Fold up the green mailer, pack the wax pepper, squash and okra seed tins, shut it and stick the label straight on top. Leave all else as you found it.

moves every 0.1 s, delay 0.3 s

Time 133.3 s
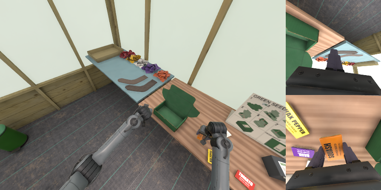C547 R606684320513598517419500559055e570650228 L502661365505576565404486524000e436633265

R459482530500506501500
R461487531500505501500
R462491532500505500500
R463495533500505500500
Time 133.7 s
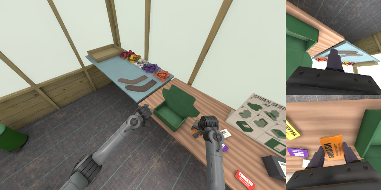C547 R590676332514598516425500566055e570646237 L502661365505576565404486523000e436633265

R464498535500505500500
R464500536501505500500
R466503535501505500500
R474516526500504501500
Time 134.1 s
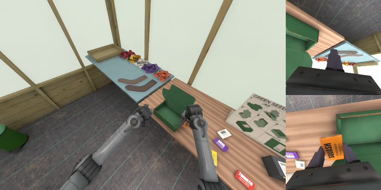C547 R573674347516598514430501572055e567638251 L502661365505576565404486523000e436633265

R484530516
R493543506
R498548501501500500500
R499538499
